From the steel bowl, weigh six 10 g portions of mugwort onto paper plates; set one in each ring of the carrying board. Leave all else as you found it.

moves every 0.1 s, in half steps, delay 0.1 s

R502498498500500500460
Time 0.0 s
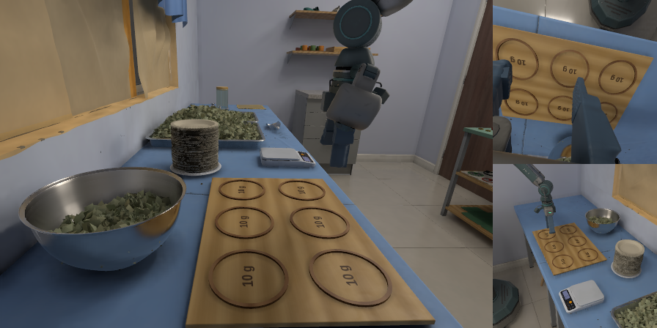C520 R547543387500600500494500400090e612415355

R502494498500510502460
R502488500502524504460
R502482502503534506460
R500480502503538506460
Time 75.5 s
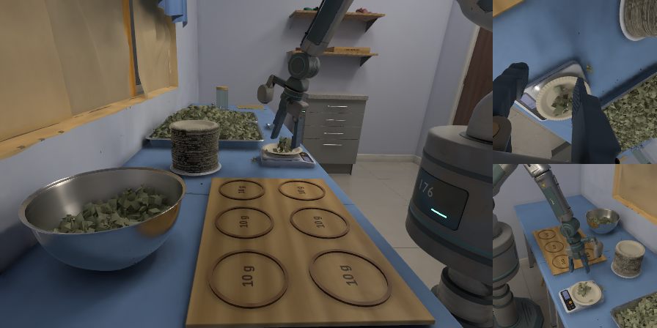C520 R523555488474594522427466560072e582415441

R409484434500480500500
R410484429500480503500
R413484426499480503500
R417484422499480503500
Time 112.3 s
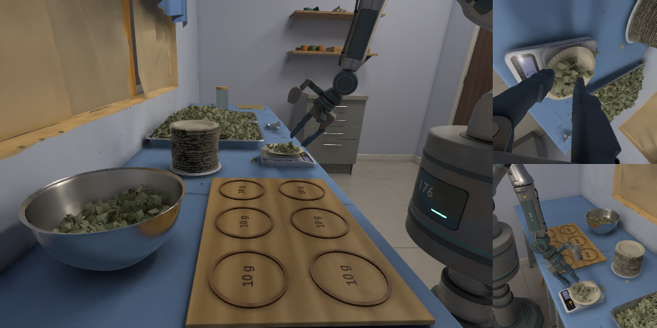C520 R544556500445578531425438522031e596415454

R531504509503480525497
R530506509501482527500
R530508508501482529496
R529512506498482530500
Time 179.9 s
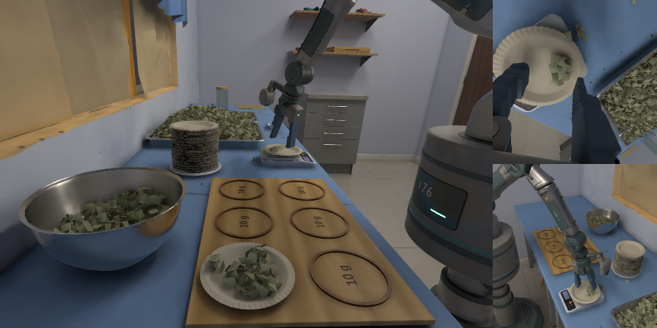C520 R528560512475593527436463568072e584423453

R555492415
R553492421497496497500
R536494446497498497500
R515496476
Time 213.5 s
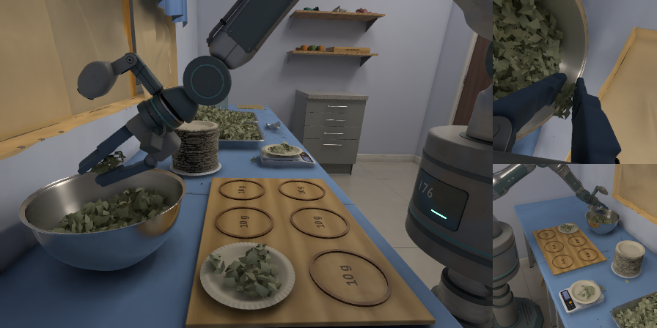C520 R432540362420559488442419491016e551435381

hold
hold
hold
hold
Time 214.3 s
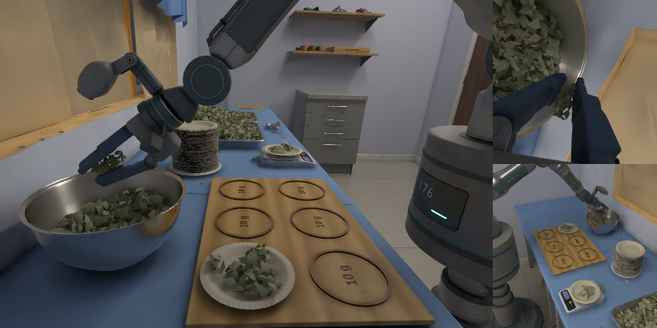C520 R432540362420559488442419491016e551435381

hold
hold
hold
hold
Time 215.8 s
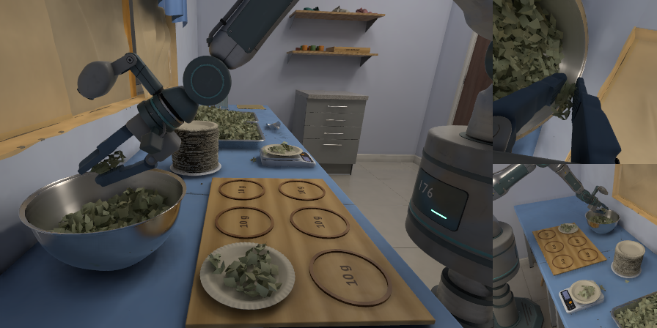C520 R432540362420559488442419491016e551435381

hold
hold
hold
hold
hold
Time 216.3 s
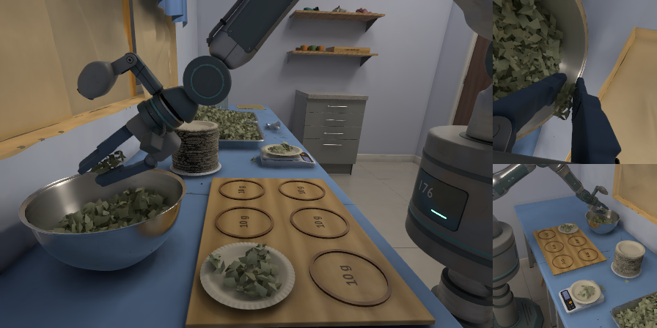C520 R432540362420559488442419491016e551435381

hold
hold
hold
hold
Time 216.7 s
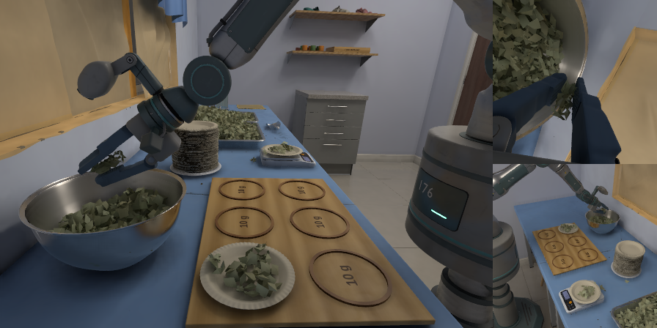C520 R432540362420559488442419491016e551435381

hold
hold
hold
hold
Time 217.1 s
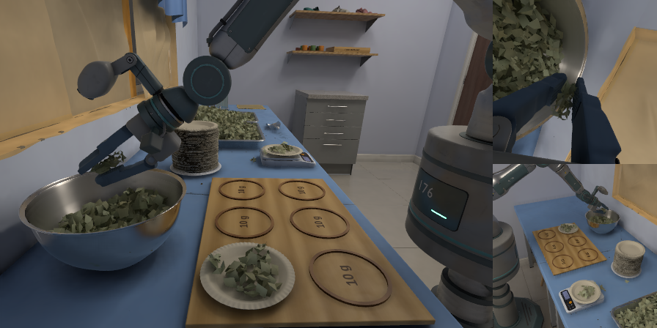C520 R432540362420559488442419491016e551435381

hold
hold
hold
hold
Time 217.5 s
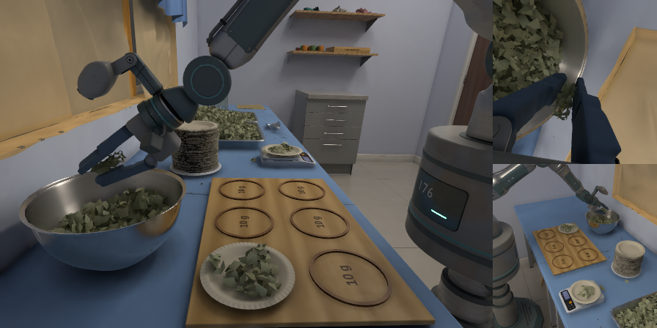C520 R432540362420559488442419491016e551435381

hold
hold
hold
hold
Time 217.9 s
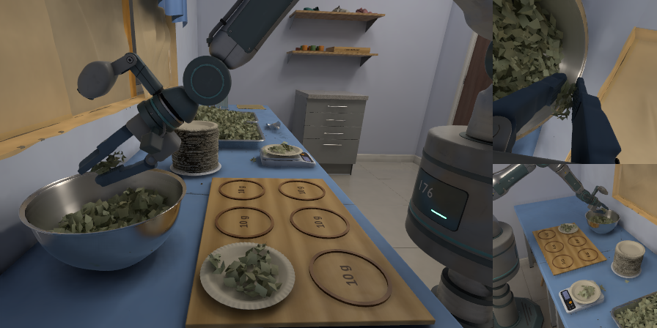C520 R432540362420559488442419491016e551435381

hold
hold
hold
R502496500500500502493
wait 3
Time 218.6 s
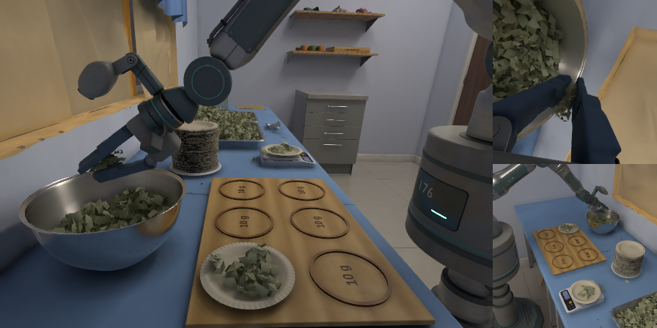C520 R432540362420558488442419491008e551435381

hold
hold
hold
hold
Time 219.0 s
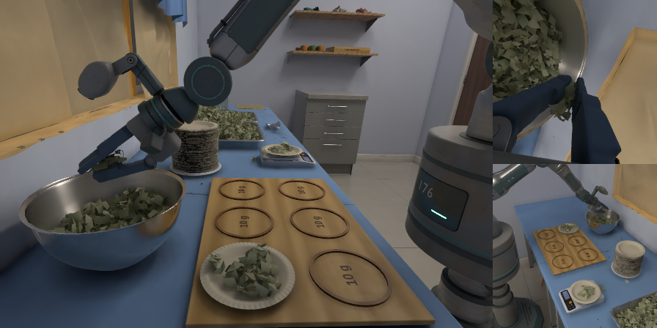C520 R432540362420559488442419491008e551435381

hold
hold
hold
hold
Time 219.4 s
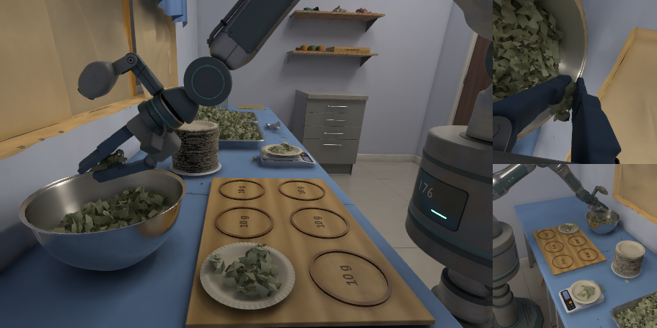C520 R432540362420559488442419491008e551435381

hold
hold
hold
hold
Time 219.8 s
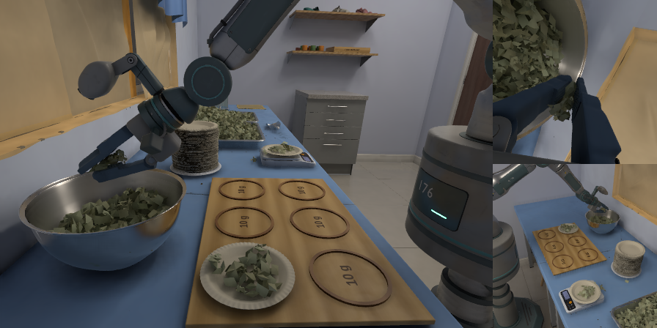C520 R432540362420559488442419491008e551435381

hold
hold
hold
hold
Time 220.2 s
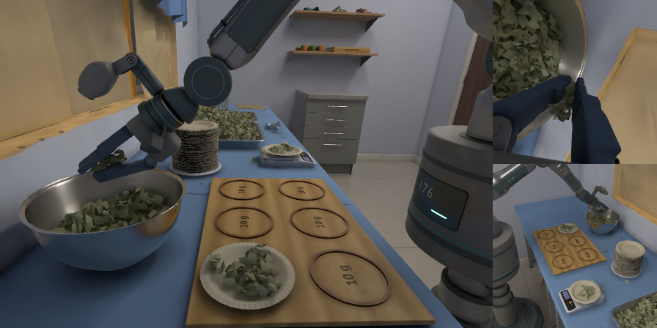C520 R432540362420559488442419491008e551435381

hold
hold
hold
hold
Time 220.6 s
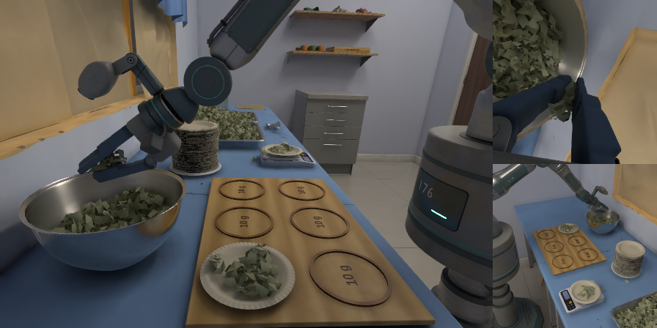C520 R432540362420559488442419491008e551435381

hold
hold
hold
hold
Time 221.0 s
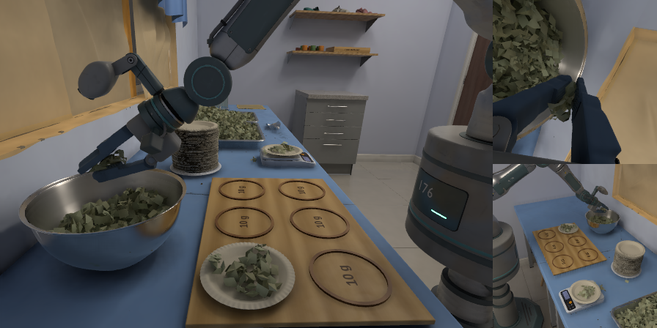C520 R432540362420559488442419491008e551435381

hold
hold
hold
hold
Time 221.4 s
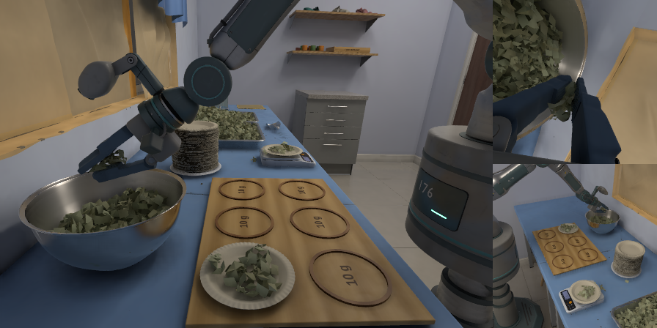C520 R432540362420559488442419491008e551435381

hold
hold
hold
hold
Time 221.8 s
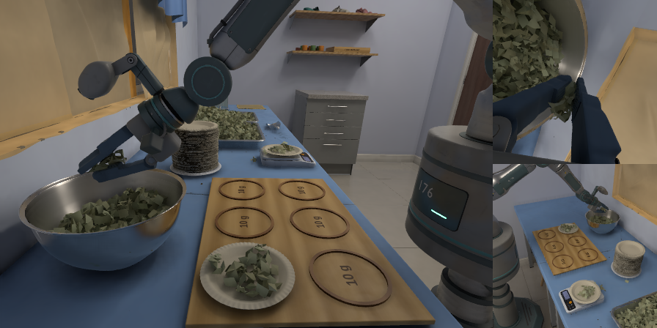C520 R432540362420559488442419491008e551435381

hold
hold
hold
hold
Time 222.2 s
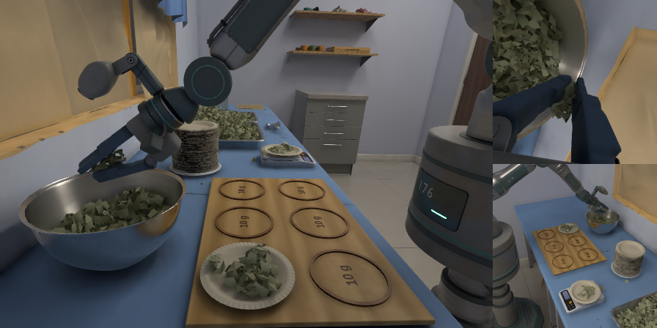C520 R432540362420559488442419491008e551435381

hold
hold
hold
hold
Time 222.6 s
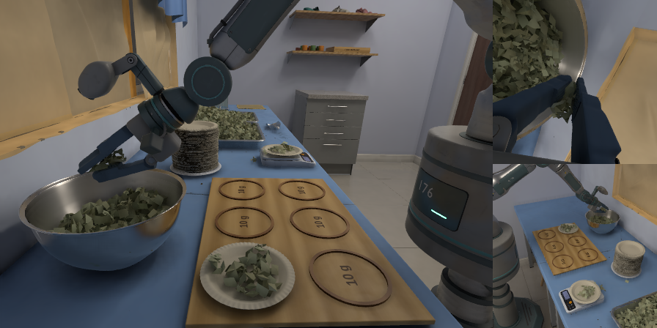C520 R432540362420559488442419491008e551435381

hold
hold
hold
hold
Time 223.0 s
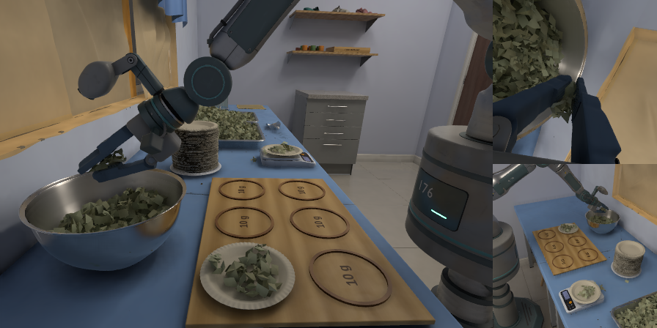C520 R432540362420559488442419491008e551435381

hold
hold
hold
hold
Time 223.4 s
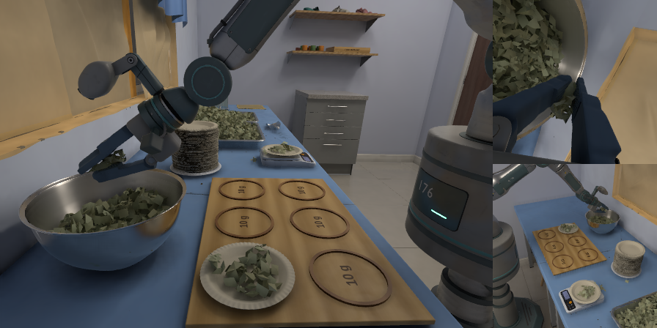C520 R432540362420559488442419491008e551435381

hold
hold
hold
hold
hold
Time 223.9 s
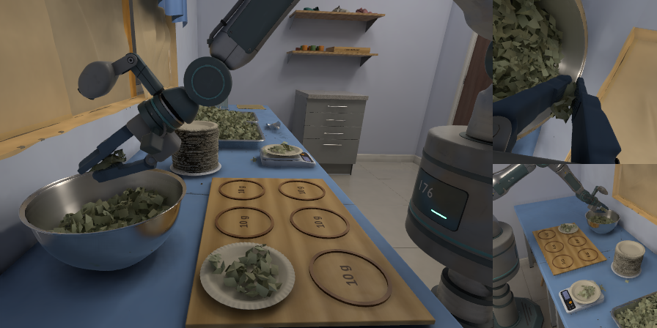C520 R432540362420559488442419491008e551435381

hold
hold
hold
hold
hold
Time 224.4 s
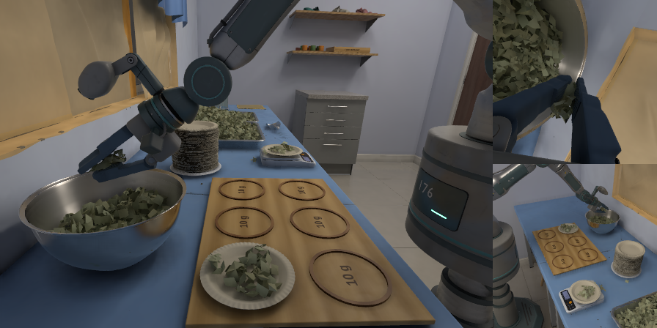C520 R432540362420559488442419491008e551435381

hold
hold
hold
hold
hold
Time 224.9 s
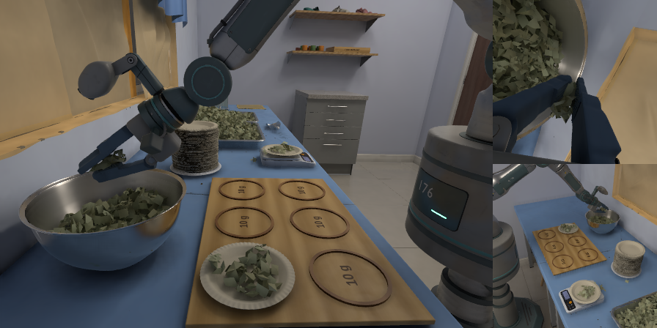C520 R432540362420559488442419491008e551435381

hold
hold
hold
hold
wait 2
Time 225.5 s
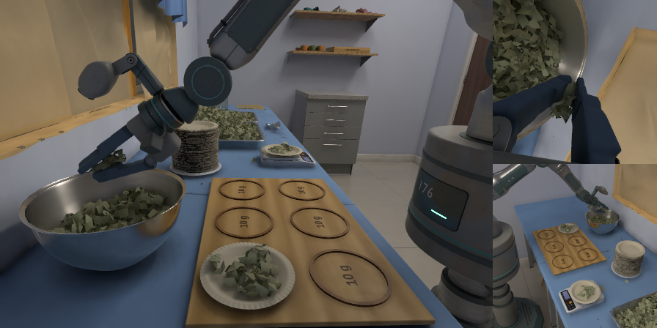C520 R432540362420559488442419491008e551435381

hold
hold
hold
hold
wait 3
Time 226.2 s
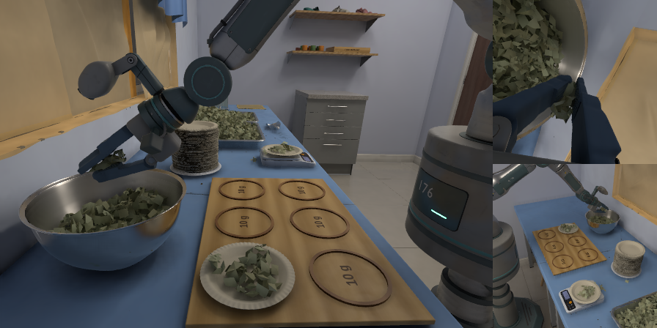C520 R432540362420559488442419491008e551435381

hold
hold
hold
hold
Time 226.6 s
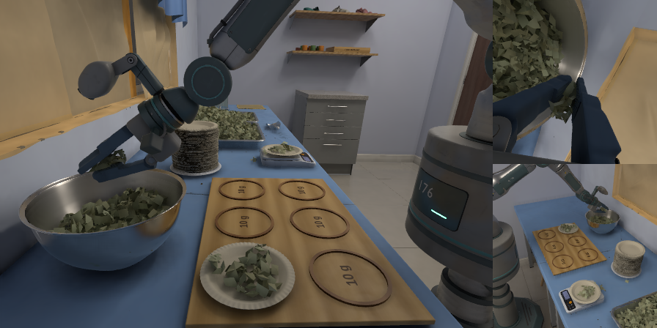C520 R432540362420559488442419491008e551435381

hold
hold
hold
hold
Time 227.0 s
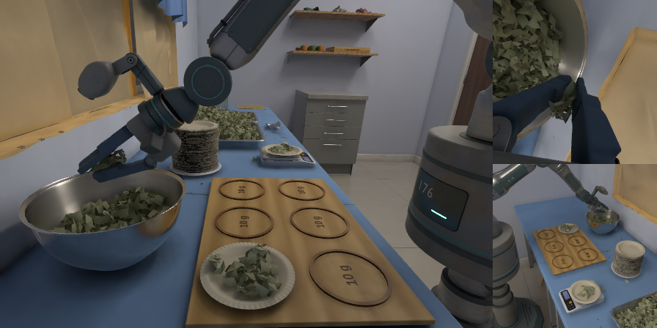C520 R432540362420559488442419491008e551435381

hold
hold
hold
R504494515500502500500
